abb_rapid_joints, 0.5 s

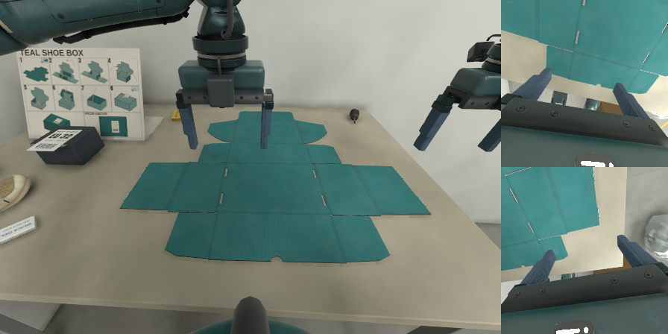R joints 132 65 -112 96 -71 104 -149, 429 -371 185, 0 1 -100, -1 -100 -1, 110. L joints 118 20 -91 92 -63 97 -107, 415 37 199, 0 0 -100, 0 -100 0, 110. Torso joints 244. Base. Head 0 39. Camera 115 -1 383, 78 0 -63, 0 -100 0
T_ROB_R: MoveAbsJ [131.5,64.5,-111.9,95.5,-70.9,103.7,-149.4], vmax, fine, tool0;
T_ROB_R: g_MoveTo 110.0;
T_ROB_L: MoveAbsJ [118.3,19.9,-91.4,91.8,-63.0,97.3,-106.7], vmax, fine, tool0;
T_ROB_L: g_MoveTo 110.0;
Set_torso [244.0];
Set_base [0.0,0.0,0.0];
Set_head [-0.1,38.9];

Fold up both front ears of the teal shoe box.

T_ROB_R: MoveAbsJ [131.6,64.5,-111.9,95.6,-70.9,103.8,-149.2], vmax, fine, tool0;
T_ROB_L: MoveAbsJ [118.4,20.1,-91.3,92.0,-63.0,97.2,-106.6], vmax, fine, tool0;
Set_base [39.5,-40.0,-1.2];
